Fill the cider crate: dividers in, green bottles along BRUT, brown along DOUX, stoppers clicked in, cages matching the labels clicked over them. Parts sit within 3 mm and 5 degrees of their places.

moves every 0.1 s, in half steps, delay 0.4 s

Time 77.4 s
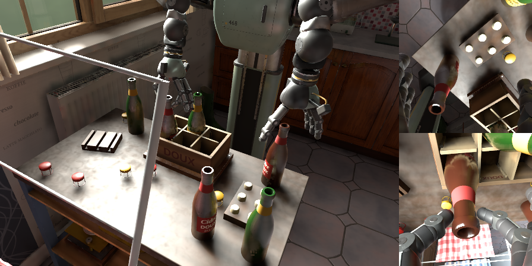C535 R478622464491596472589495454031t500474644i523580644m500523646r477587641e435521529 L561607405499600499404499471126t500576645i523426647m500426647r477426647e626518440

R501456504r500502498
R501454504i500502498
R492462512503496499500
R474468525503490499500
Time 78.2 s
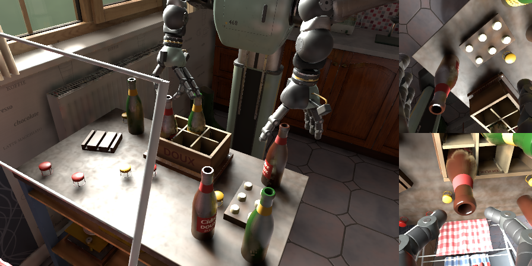C535 R477613464491596472589495455046t500468644i523602630m500531646r477602629e435516533 L562607405499600499404499471126t500576645i523426647m500426647r477426647e626517440

R424494577510478497500e466528603
R423498579509478499500e474534597
R427502574509478499500e480534586
R434504566507482498500e487534572
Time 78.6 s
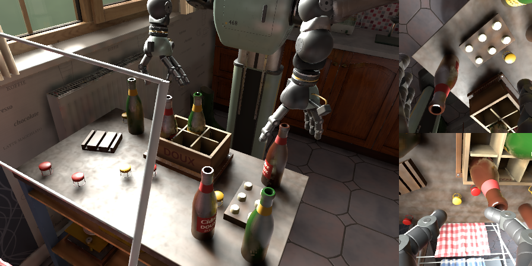C535 R465608476496597476594495466046t500468644i523602629m500531646r477603629e426517551 L561608405499600499404499471126t500576645i523426647m500426647r477426647e626518440

R450512550506486500500e493524549
R467518533506488500500e496518522
R484514516504492501500
R495508507
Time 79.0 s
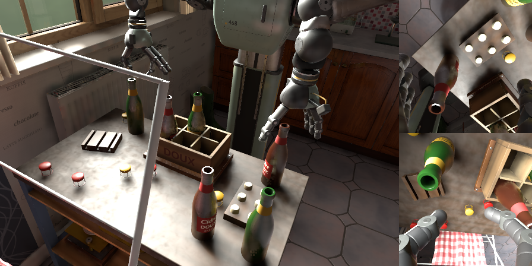C535 R448608493502598481598494483046t500468644i523602629m500531646r477603629e420524574 L561607405499600499404499471126t500576645i523426647m500426647r477426647e626517440

hold
hold
hold
hold
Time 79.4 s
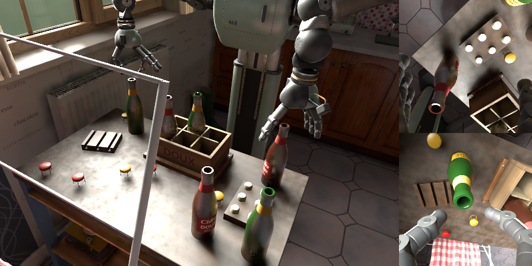C535 R440611501505599485599494492046t500468644i523602629m500531646r477603629e419529582 L561607405499600499404499471126t500576645i523426647m500426647r477426647e626518440

hold
hold
R504498501
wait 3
R502514501t500503500m500497500
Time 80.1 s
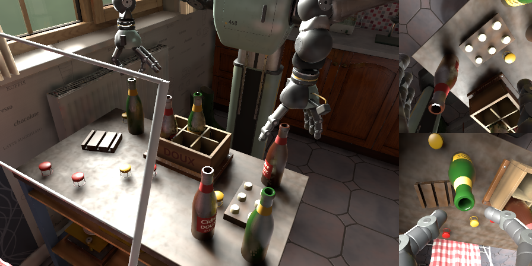C535 R440611501504599485600495492046t500468644i523602629m500531646r477603629e419529582 L561607405499600499404499471126t500576645i523426647m500426647r477426647e626518440

R500528500t500506500m500494500
R499536502t500509500m500491500
R501536503500500500500t500511500m500489500
R501534503t500511500m500489500
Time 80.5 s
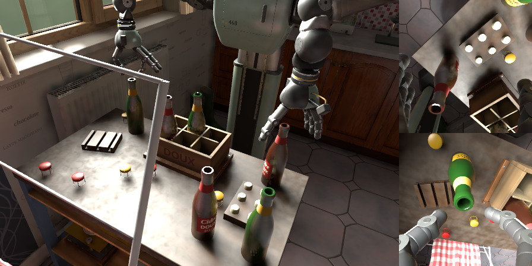C535 R441611501504599485600495492046t500468644i523602629m500531646r477603629e419529582 L561607405499600499404499471126t500576645i523426647m500426647r477426647e626518440

R502528501t500501500m500498500
R502516501t500505498i500497503m500490496r500496503
R501504503t500511495i500495504m500480491r500494505
R501500503t500516493i500494505m500475488r500494505
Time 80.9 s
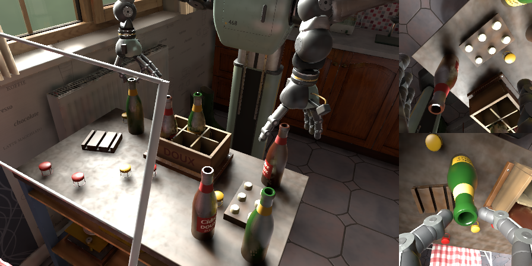C535 R440620501504599485600494492027t500477645i523602629m500522646r477603629e418532581 L561607405499600499404499471126t500576645i523426647m500426647r477426647e626518440

Ri500494505m500477490r500494505
Rt500517494i500494505m500476490r500494505
Ri500493505r500493505
Ri500493505r500493504
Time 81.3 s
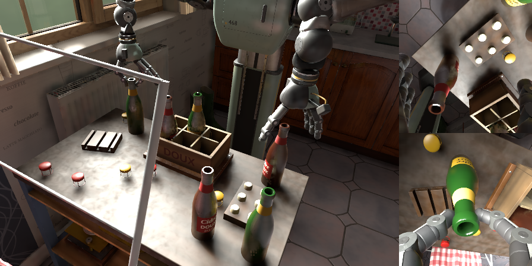C535 R441623501504599485600494492021t500479644i523600631m500518645r477600631e418533580 L561607405499600499404499471126t500576645i523426647m500426647r477426647e626518440

Rt500516494i500493504m500475489r500493504
R501496503i500493504r500493504
R501480503i500493504r500493504
R504462501i500493504r500493504
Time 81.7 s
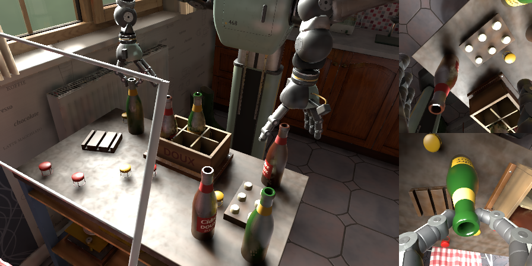C535 R440623501504599485600495492019t500481644i523592638m500518645r477591638e418534580 L561607405499600499404499471126t500576645i523426647m500426647r477426647e626518440

R511444498500496500500e505474498
R521434495500494500500e509462493
R531420492500492500500
R539418492500490500500
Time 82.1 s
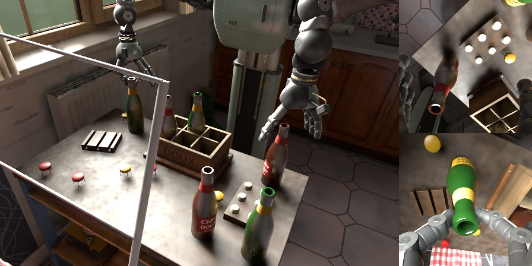C535 R440621501504599485599494492019t500480644i523584642m500517645r477583643e418533580 L561608405499600499404499471126t500576645i523426647m500426647r477426647e626518440

R549420488500488500500
R560426481500486500500
R570438476500484500500e522446455
R580448473500482500500e531434454
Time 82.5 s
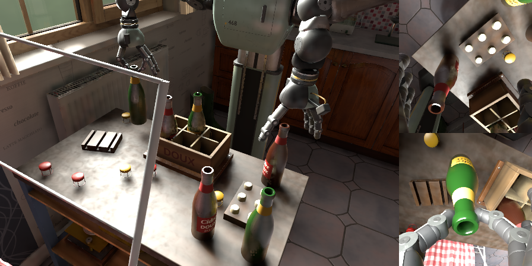C535 R445607499505599486600494497019t500480644i523580644m500517646r477580645e419527580 L561607405499600499404499471126t500576645i523426647m500426647r477426647e626518440

R582462472500480500500e533440448
R581474469500480500500e529456440
R577486468499482497500e528470438
R571494466499484497500e528476438
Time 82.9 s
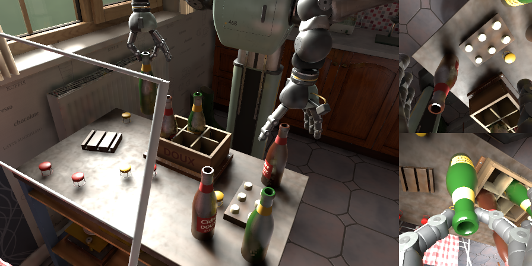C535 R458594495506599486600495508019t500480644i523580645m500517646r477579645e423517574 L561607405499600499404499471126t500576645i523426647m500426647r477426647e626517440

R559496472500486500500e526482444
R548494479500488500500e520490454
R536496481498492499500e510502461
R524502485498494499500e505506468
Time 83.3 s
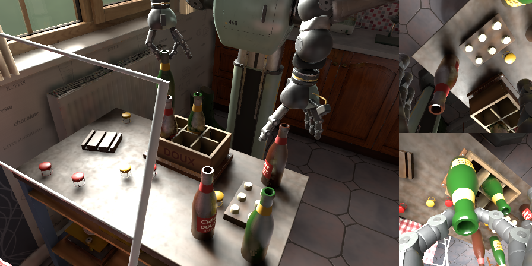C535 R475590487508599488597495522019t500480644i523580645m500517646r477579645e429507561 L561608405499600499404499471126t500576645i523426647m500426647r477426647e626517440

R513510492e502508475
R505514498498498499500e501508485
R502508501e500506494
Re501502496
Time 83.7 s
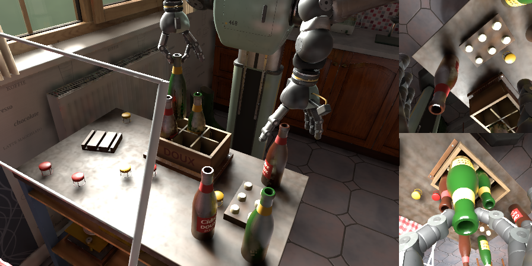C535 R485591482509599488596495529019t500480644i523580645m500517646r477579645e434504551 L561607405499600499404499471126t500576645i523426647m500426647r477426647e626517440

hold
hold
hold
hold
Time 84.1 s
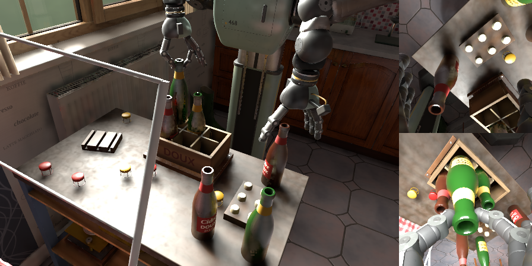C535 R486594480509599488595495531019t500480644i523580645m500517646r477579645e434506547 L561608405499600499404499471126t500576645i523426647m500426647r477426647e626517440

R499494504
hold
hold
hold
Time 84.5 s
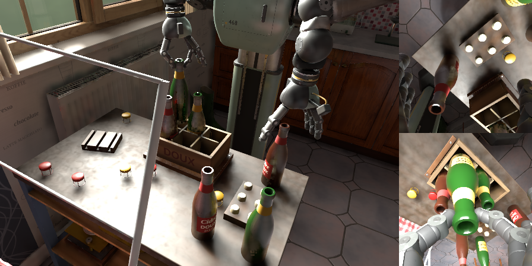C535 R486594480509599488595495531019t500480644i523580645m500517646r477579645e434506547 L561607405499600499404499471126t500576645i523426647m500426647r477426647e626517440

R501496503
R499502502
R499506502
R499506504
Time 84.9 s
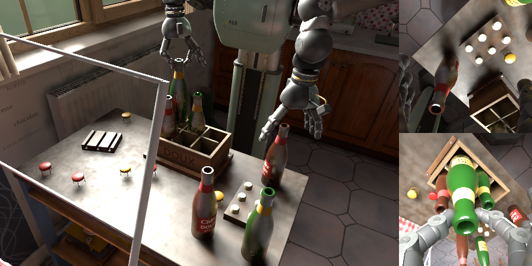C535 R486594481509599488595495531019t500480644i523580645m500517646r477579645e434506547 L561608405499600499404499471126t500576645i523426647m500426647r477426647e626517440

R501506504
R501504503
R501504503
R501504503
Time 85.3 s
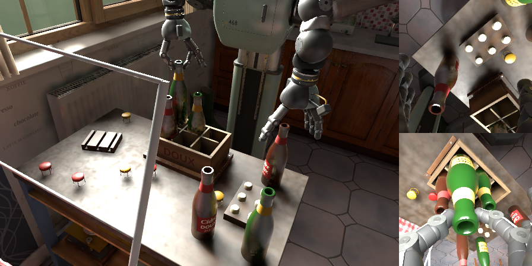C535 R485596480509599488595495531019t500480644i523580645m500517646r477579645e433507547 L561608405499600499404499471126t500576645i523426647m500426647r477426647e626517440

R501504504
hold
hold
hold
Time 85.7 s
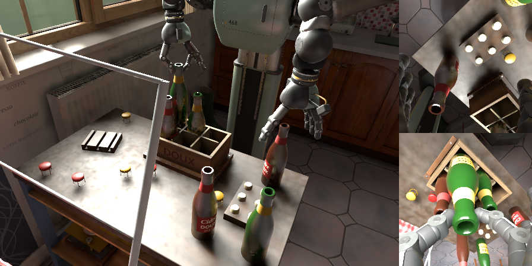C535 R485598480509599488595495531019t500480644i523580645m500517646r477579645e433508546 L561608405499600499404499471126t500576645i523426647m500426647r477426647e626517440

R501518503
R503544503e499520478
R501562503e497528473
R501566503e495534473
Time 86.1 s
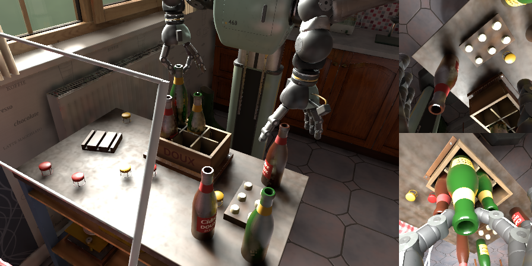C535 R485599481509599488595495531019t500480644i523580645m500517646r477579645e432508546 L561608405499600499404499471126t500576645i523426647m500426647r477426647e626517440

R501554503e496532475
R501536504e497522484
R501520504e500514489
R501512504e501510492
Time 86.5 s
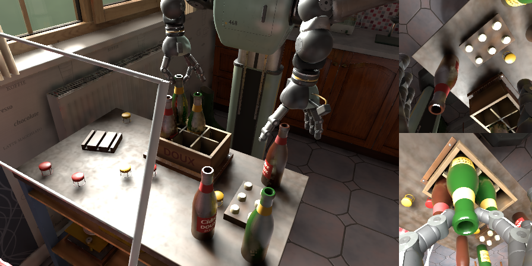C535 R486611481509599488595495531019t500480644i523580645m500517646r477579645e432512542 L561608405499600499404499471126t500576645i523426647m500426647r477426647e626517440

R499504502e502506494
R499504502e502506494
R501500503e501504496
Re501504496
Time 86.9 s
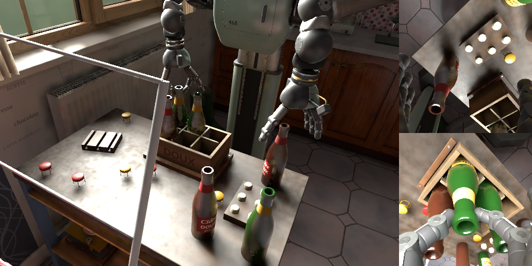C535 R486619481509599488595495531019t500480644i523580645m500517646r477579645e431518538 L561607405499600499404499471126t500576645i523426647m500426647r477426647e626517440

hold
hold
R499504502t500513495i500499500m500482492r500499500
Rt500504499m500494498
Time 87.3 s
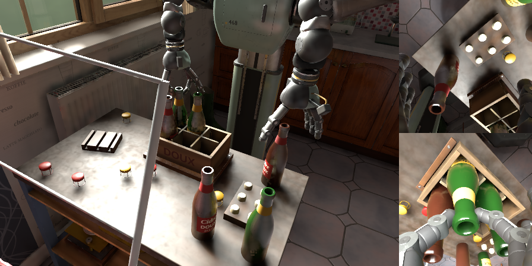C535 R486620481509599488595495531019t500480644i523580645m500517646r477579645e431518538 L561607405499600499404499471126t500576645i523426647m500426647r477426647e626517440

Rt500499500i500501500m500500501r500501500
Ri500501500m500499500r500501500
Rt500498500m500500499
R502500501m500500499
Rt500497500m500502499
Rt500492500i500507496m500507500r500507496
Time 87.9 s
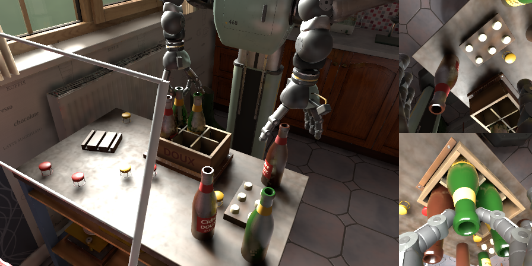C535 R486620481509599488595495531022t500480644i523580644m500519646r477580645e430519538 L561607405499600499404499471126t500576645i523426647m500426647r477426647e626517440

Rt500488501i500512493m500512501r500513493
Rt500491501i500513492m500509501r500517489
R499498504i500512492r500515489
Ri500510492r500509493
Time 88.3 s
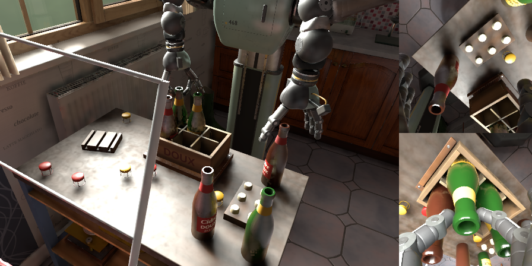C535 R486621481510599488595495531026t500477644i523580645m500521645r477580645e430519538 L561608405499600499404499471126t500576645i523426647m500426647r477426647e626517440

Ri500508493r500507494 Li500498499r500498499
Li500491496r500491496
Ri500507494 Li500483491r500483491
Li500481489r500481489
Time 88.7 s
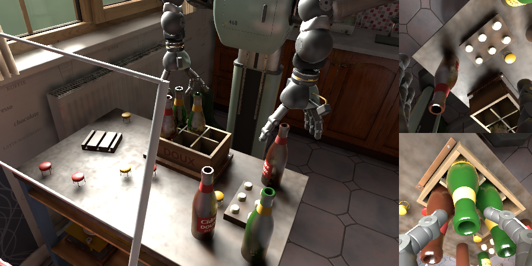C535 R486621481510599488595495531044t500468645i523593637m500530646r477595635e430519538 L561607405499600499404499471126t500576645i523426647m500426647r477426647e626517440

Ri500504496 Li500480487r500480487
Ri500502498 Li500486490r500486490
hold
hold
